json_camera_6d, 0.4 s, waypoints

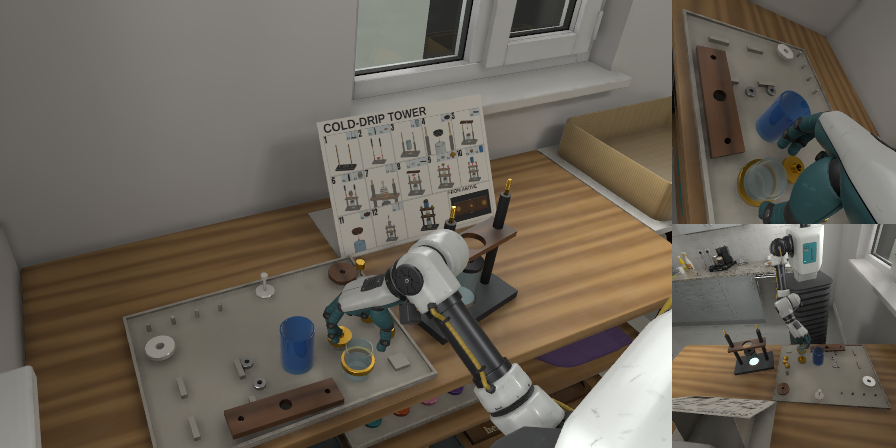R 38 192 971, -3 80 60, -95 -20 22, 61, tips 15 9 124, 24 85 125, 6 85 125, -10 40 66, -22 39 60. Base. Camera 825, 4 -80 -60
{"arm": {"position": [0.038, 0.192, 0.971], "rotation": [-0.299, 0.560, -0.773, -0.954, -0.204, 0.221], "gripper": 0.061, "thumb": [0.015, 0.009, 0.124], "index": [0.024, 0.085, 0.125], "middle": [0.006, 0.085, 0.125], "ring": [-0.010, 0.040, 0.066], "little": [-0.022, 0.039, 0.060]}, "base": [0.000, 0.000, 0.000]}

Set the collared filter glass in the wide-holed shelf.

{"arm": {"position": [0.038, 0.211, 0.986], "rotation": [-0.299, 0.560, -0.772, -0.954, -0.204, 0.221], "gripper": 0.061, "thumb": [0.015, 0.009, 0.124], "index": [0.024, 0.085, 0.125], "middle": [0.006, 0.085, 0.125], "ring": [-0.010, 0.040, 0.065], "little": [-0.021, 0.039, 0.060]}, "base": [0.000, 0.000, 0.000]}
